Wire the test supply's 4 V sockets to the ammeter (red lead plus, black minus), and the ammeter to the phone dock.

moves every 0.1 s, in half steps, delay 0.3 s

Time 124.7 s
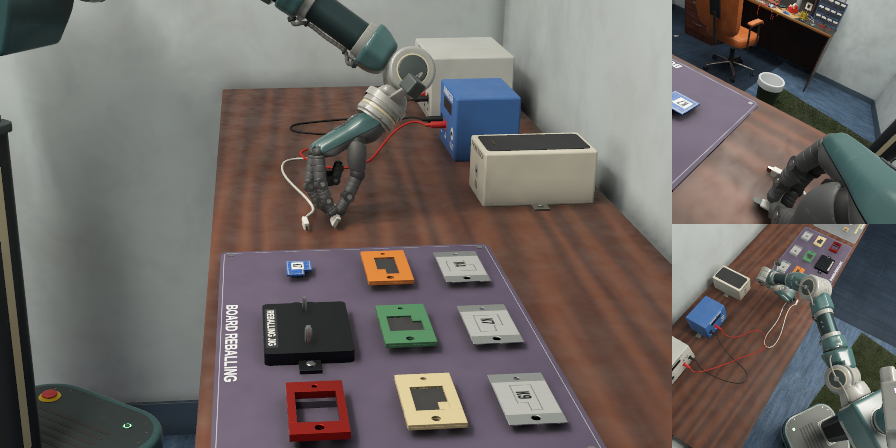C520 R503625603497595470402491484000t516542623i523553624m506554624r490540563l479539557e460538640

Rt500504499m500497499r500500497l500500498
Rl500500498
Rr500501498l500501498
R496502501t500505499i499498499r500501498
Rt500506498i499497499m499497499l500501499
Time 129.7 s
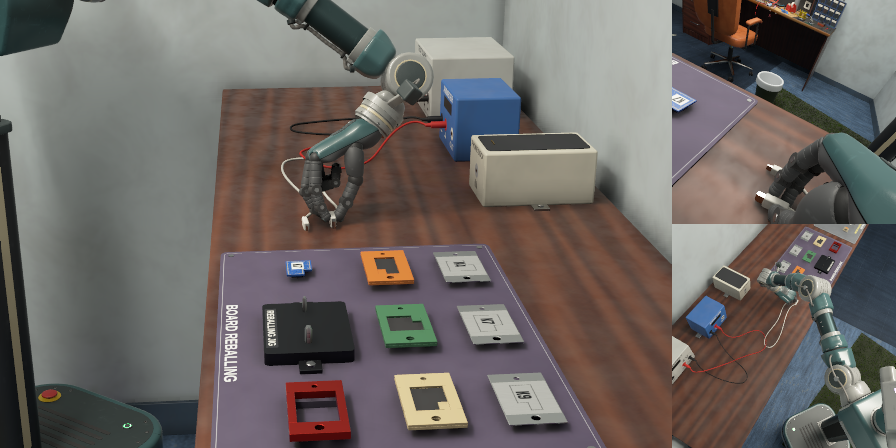C520 R502627604496595470402491484004t515539623i523558625m506557625r491540559l479539553e460539641

R500440557507472472500
R502448571509462462500
R505460577513458458500r500501499l500501499
R509476578518456460500
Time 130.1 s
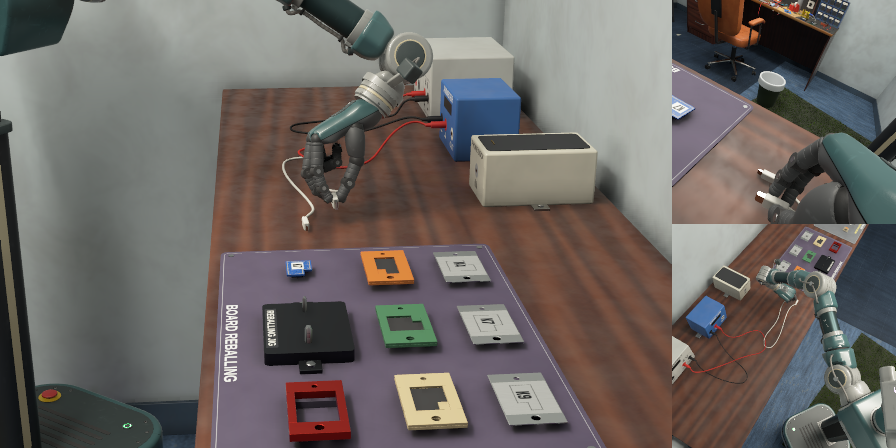C520 R503618609505596471403498477004t515539623i523558625m506557625r490541557l479540552e451528634

R510484574522456461500e441486470
R510492571526456463500e442500469
R511496569527456465500e445512469
R514498566530456468500e455524471
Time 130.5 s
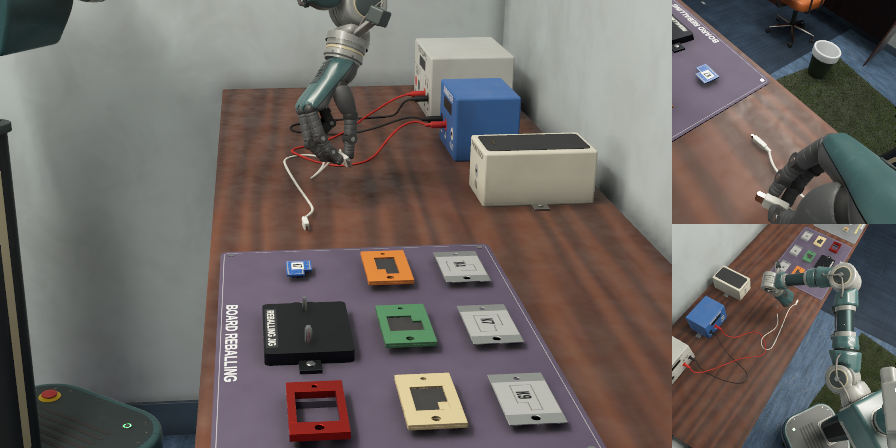C520 R507609628543590492421533448004t515539623i523558625m506557625r490542556l478541551e435519628

R516500566533456471500e459538470
R519506563535456474500
R522508563537456475500
R525510564539456478500
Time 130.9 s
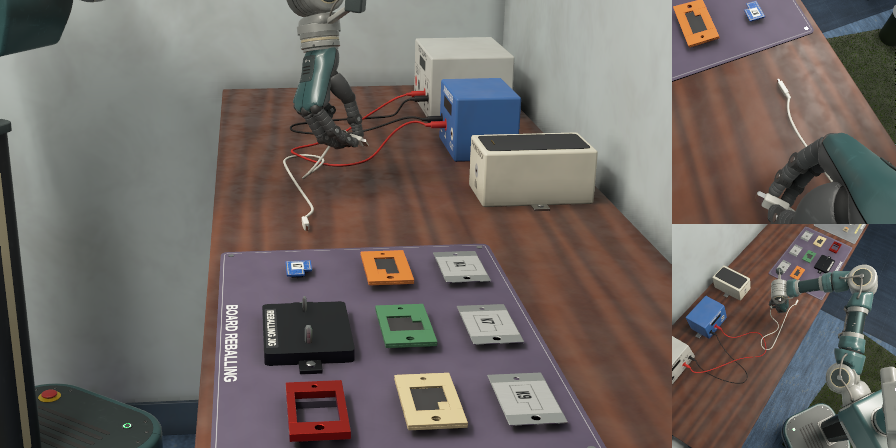C520 R511608644561575528452562438004t515539623i523558625m506557625r490542556l478542551e422522621

R528514564542458481500
R533518564543458485500
R538522566542456489500e538620498
R545530565543456494500
